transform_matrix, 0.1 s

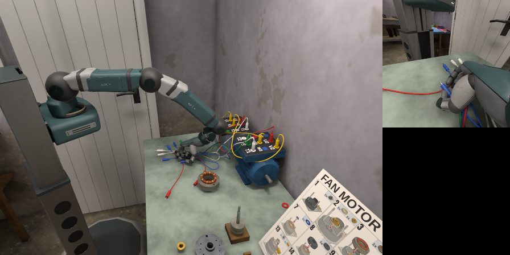R 393 -302 7, -56 -15 -81, -25 97 -1, 9, tips 17 29 105, 18 63 106, 6 44 73. Base. Camera -112 -967 657, 56 67 -49, 75 -66 -3
matrix: -0.789 -0.249 -0.561 0.393 -0.197 0.968 -0.152 -0.302 0.581 -0.009 -0.814 0.007; gripper: 0.009; thumb: 0.017 0.029 0.105; index: 0.018 0.063 0.106; middle: 0.006 0.044 0.073
base: 0.000 0.000 0.000

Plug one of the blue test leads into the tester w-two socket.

matrix: -0.784 -0.249 -0.569 0.390 -0.202 0.969 -0.145 -0.301 0.587 0.001 -0.810 -0.002; gripper: 0.007; thumb: 0.017 0.032 0.105; index: 0.018 0.061 0.106; middle: 0.006 0.044 0.074
